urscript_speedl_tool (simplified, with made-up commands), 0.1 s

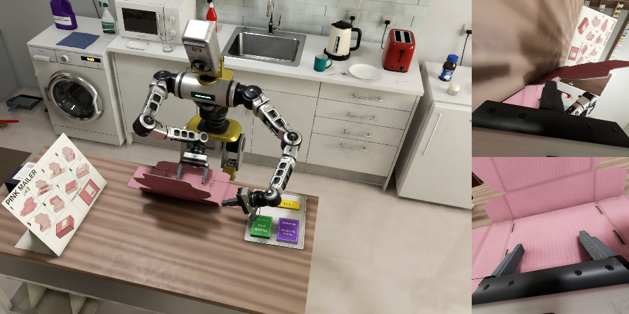R -170 1356 1403, -18 49 -85, -98 0 21, 110. L -6 1296 1201, -91 37 17, -36 -93 7, 0. Base. Camera 1373, 2 65 76, 100 -3 0

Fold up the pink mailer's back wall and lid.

right: speedl(in_tool([0.053, 0.006, -0.030, -0.01, -0.12, -0.02]), a=5)
right: rq_move(1)
left: speedl(in_tool([-0.083, 0.008, -0.012, 0.58, 0.03, 0.08]), a=5)
left: rq_move(253)
set_base([0.000, 0.000, 0.00])
